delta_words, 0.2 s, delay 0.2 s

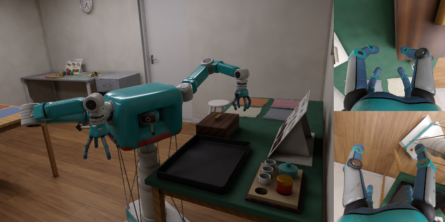R -309 456 976, 0 100 0, 82 0 57, 126, tips 0 -73 123, 72 0 123, 0 72 123, -72 0 123. L 435 488 1535, 0 100 -1, -99 0 -17, 62, tips 0 38 123, 37 0 123, 0 -38 123, -37 0 123. Base. Camera 635, -2 29 96, 100 8 0

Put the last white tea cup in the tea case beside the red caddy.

R right 0 tipaway 0t500500500i500500500r500500500 L up 1 open 1t500500500i500500500m500500500r500500500 B502494611
